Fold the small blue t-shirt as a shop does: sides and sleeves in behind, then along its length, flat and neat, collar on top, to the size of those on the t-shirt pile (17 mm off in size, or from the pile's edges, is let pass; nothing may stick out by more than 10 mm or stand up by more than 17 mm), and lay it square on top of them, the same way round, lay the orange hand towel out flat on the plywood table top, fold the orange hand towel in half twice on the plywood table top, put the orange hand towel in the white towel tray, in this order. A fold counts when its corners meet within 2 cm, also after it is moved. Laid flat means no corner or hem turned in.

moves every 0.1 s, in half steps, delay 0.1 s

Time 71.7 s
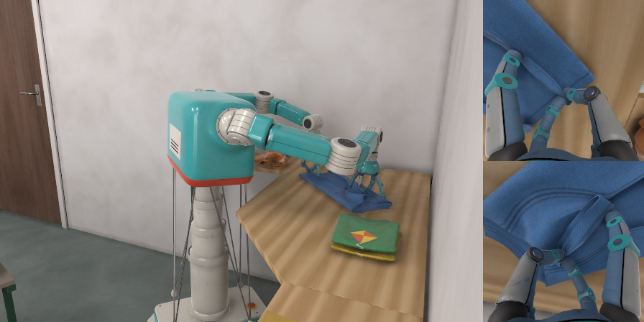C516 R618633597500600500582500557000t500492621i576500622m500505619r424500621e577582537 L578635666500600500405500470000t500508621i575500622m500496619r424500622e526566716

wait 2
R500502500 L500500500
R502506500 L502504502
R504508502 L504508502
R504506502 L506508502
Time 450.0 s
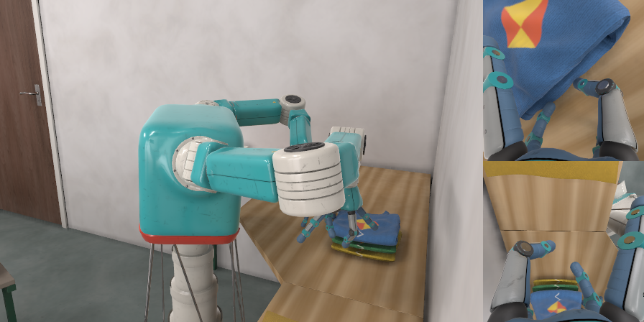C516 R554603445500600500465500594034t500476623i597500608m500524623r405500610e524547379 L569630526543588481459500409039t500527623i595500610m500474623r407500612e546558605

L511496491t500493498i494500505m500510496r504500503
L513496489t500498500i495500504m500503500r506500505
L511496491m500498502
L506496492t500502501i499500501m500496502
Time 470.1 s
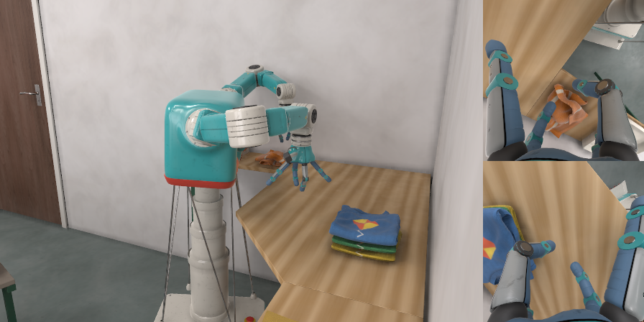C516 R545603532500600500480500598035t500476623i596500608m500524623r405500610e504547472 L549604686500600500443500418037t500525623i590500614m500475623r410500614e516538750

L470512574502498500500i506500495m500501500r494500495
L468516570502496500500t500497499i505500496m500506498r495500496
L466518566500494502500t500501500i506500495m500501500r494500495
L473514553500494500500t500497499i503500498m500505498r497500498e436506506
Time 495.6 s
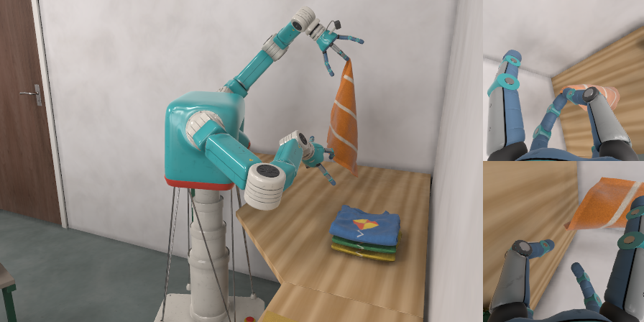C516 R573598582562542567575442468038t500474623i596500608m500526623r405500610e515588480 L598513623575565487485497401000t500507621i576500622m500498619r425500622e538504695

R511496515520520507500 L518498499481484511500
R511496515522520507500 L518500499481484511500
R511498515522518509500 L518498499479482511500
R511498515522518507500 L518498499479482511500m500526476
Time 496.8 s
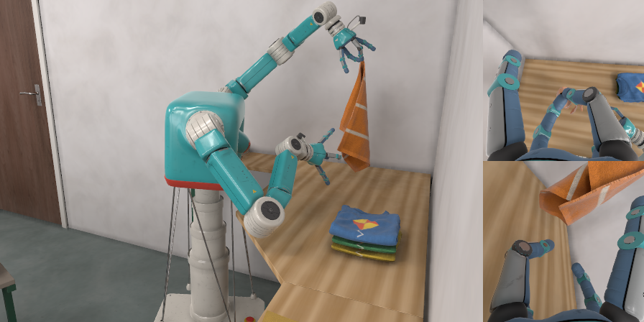C516 R583597591581526553558483420039t500474623i596500608m500526623r405500610e516618503 L610514622562577483527459413000t500507621i576500622m500498619r425500622e543507686

R513498517524520505500 L516500499481484511500
R511498513520516505500 L514498501485486509500
R508498508514510503500 L510498501490490505500
R502496504506506500500 L504498500494494502500
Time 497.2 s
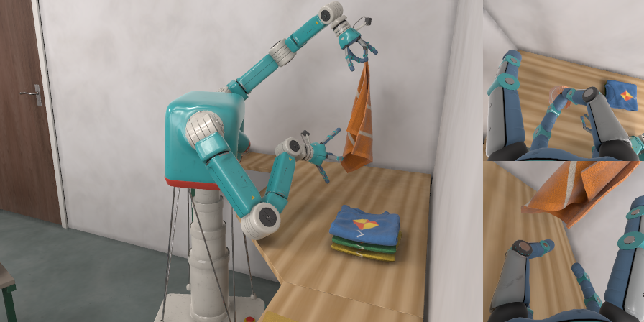C516 R586598594586522546547498412039t500474623i596500608m500526623r405500610e514626515 L614515622558579479540450423000t500507621i576500622m500498619r425500622e544509683

R498498504
hold
R500498500500500500500
hold
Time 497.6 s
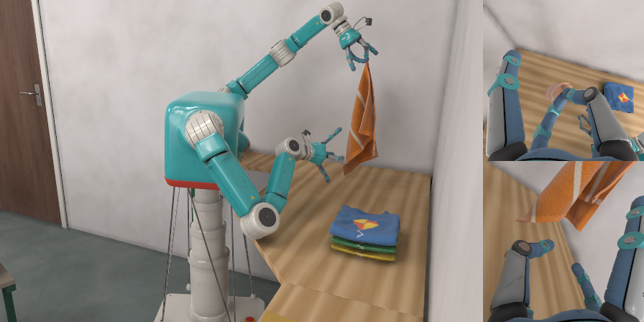C516 R587597593587521544545498411039t500474623i596500608m500526623r405500610e514627516 L614515622558579479541449424000t500507621i576500622m500498619r425500622e545509683

hold
R498496498500500500500
hold
R500500500
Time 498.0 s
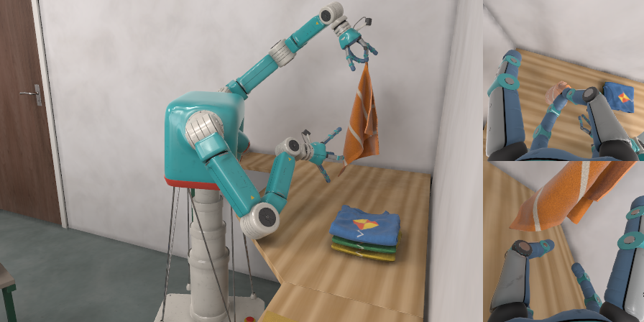C516 R587597593588521544545498411039t500474623i596500608m500526623r405500610e514627516 L614515622558578479541449424000t500507621i576500622m500498619r425500622e545509683

hold
hold
R500498498500500500500e504494494
Re509488486
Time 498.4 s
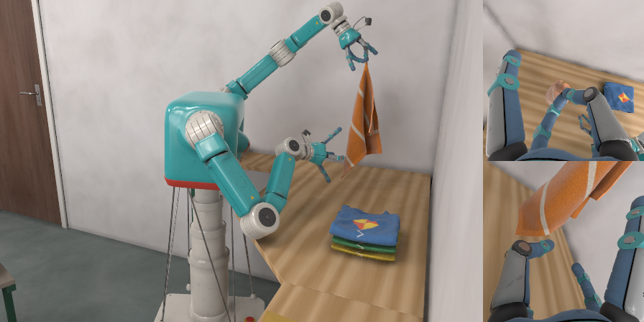C516 R587597593588521544545498411039t500474623i596500608m500526623r405500610e515627516 L614515622558578479541449424000t500507621i576500622m500498619r425500622e545509683

Re511484483
hold
hold
hold
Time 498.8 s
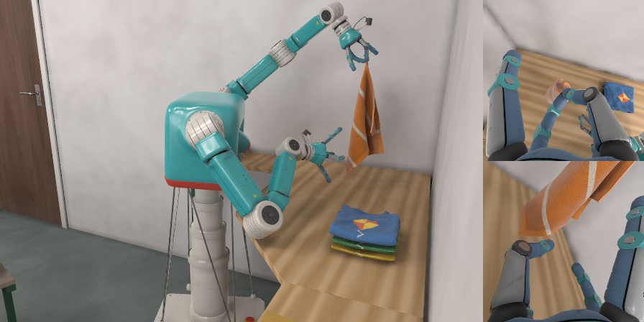C516 R587597593588520544545498411039t500474623i596500608m500526623r405500610e516625514 L614515622558578479541449424000t500507621i576500622m500498619r425500622e544509683

hold
L498498500
hold
hold
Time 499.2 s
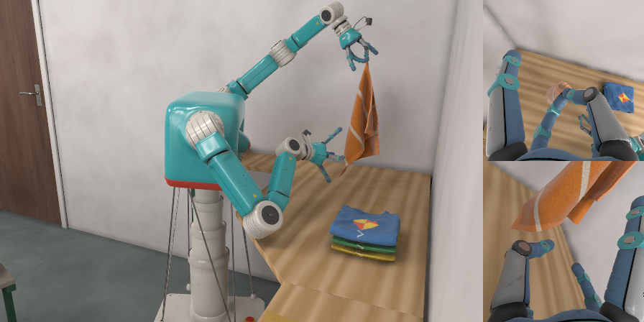C516 R587597593588521544545498411039t500474623i596500608m500526623r405500610e516625514 L614515622558578479541449424000t500507621i576500622m500498619r425500622e544509683

hold
hold
R498496500
hold
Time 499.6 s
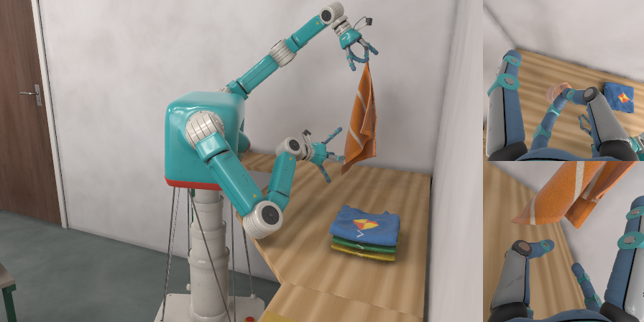C516 R587597593588521544545498411039t500474623i596500608m500526623r405500610e516625514 L614515622558578479541449424000t500507621i576500622m500498619r425500622e544509683

hold
hold
hold
hold
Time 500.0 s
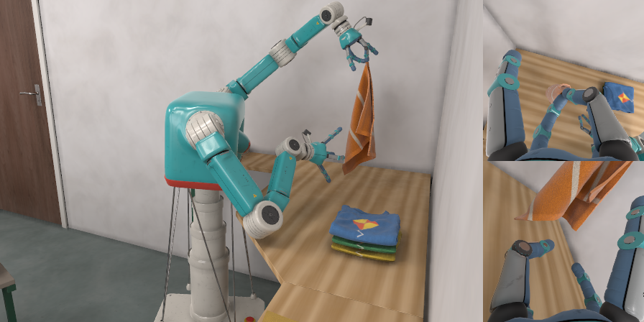C516 R587597593588521544545498411039t500474623i596500608m500526623r405500610e516625514 L614515622558579479541449424000t500507621i576500622m500498619r425500622e544509683

hold
hold
hold
hold
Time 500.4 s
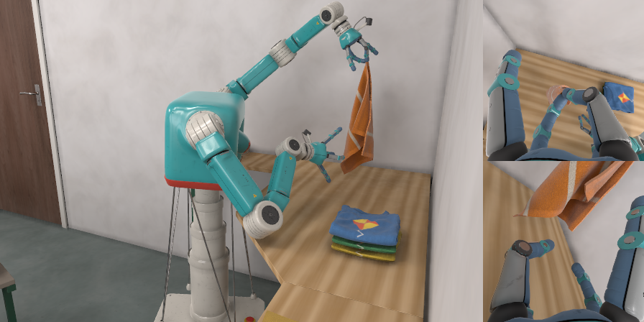C516 R587597593588521544545498411039t500474623i596500608m500526623r405500610e516625514 L614515622558579479541449424000t500507621i576500622m500498619r425500622e544509683

hold
hold
hold
hold
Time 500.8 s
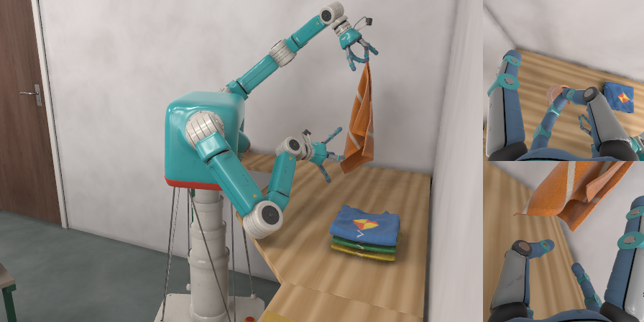C516 R587597593588521544545498411039t500474623i596500608m500526623r405500610e516625514 L614515622558579479541449424000t500507621i576500622m500498619r425500622e544509683

hold
hold
hold
hold
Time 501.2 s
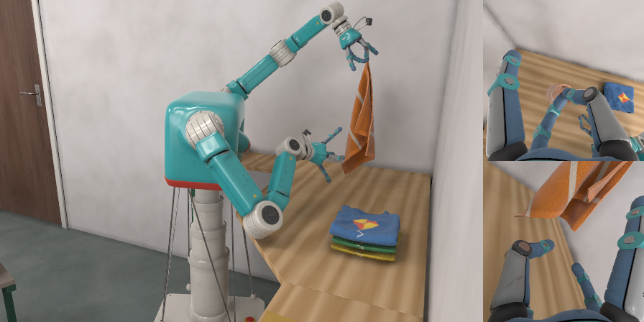C516 R587597593588521544545498411039t500474623i596500608m500526623r405500610e516625514 L614515622558579479541449424000t500507621i576500622m500498619r425500622e544509683

hold
hold
hold
hold
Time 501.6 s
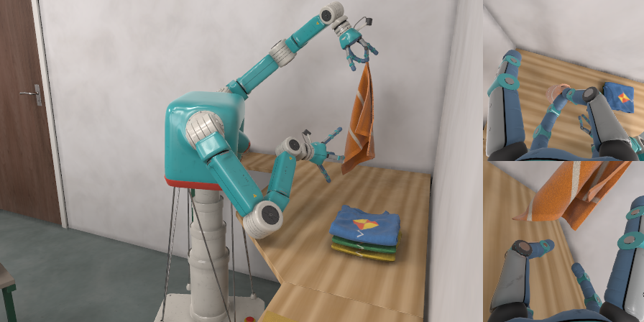C516 R587597593588521544545498411039t500474623i596500608m500526623r405500610e516625514 L614515622558579479541449424000t500507621i576500622m500498619r425500622e544509683

hold
hold
hold
hold
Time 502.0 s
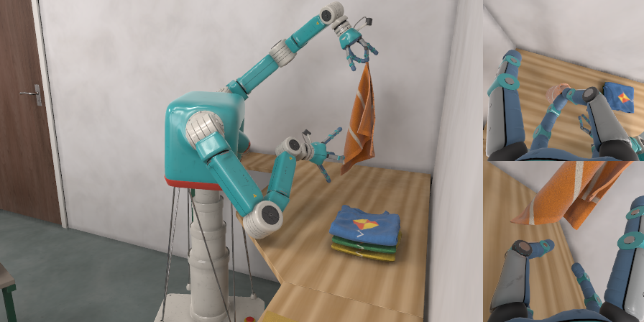C516 R587597593588521544545498411039t500474623i596500608m500526623r405500610e516625514 L614515622558579479541449424000t500507621i576500622m500498619r425500622e544509683

hold
hold
hold
hold
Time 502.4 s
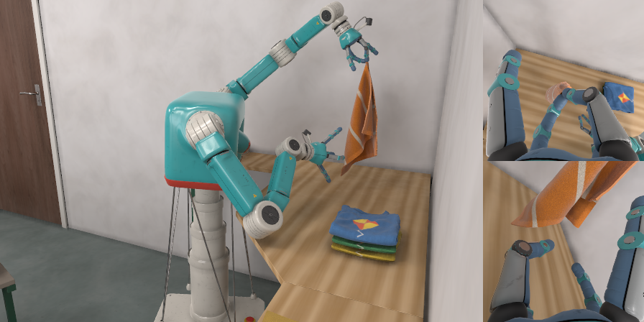C516 R587597593588521544545498411039t500474623i596500608m500526623r405500610e516625514 L614515622558579479541449424000t500507621i576500622m500498619r425500622e544509683

hold
hold
hold
hold
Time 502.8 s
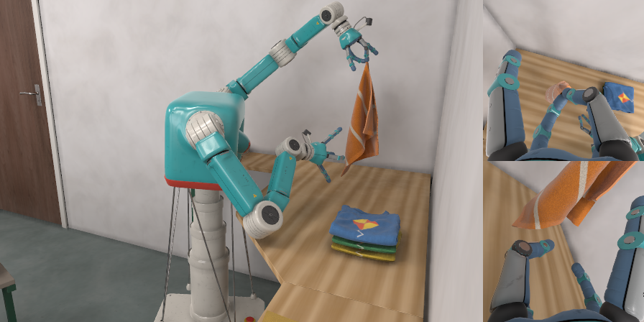C516 R587597593588521544545498411039t500474623i596500608m500526623r405500610e516625514 L614515622558579479541449424000t500507621i576500622m500498619r425500622e544509683

hold
hold
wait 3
Re509486486
Re526460465
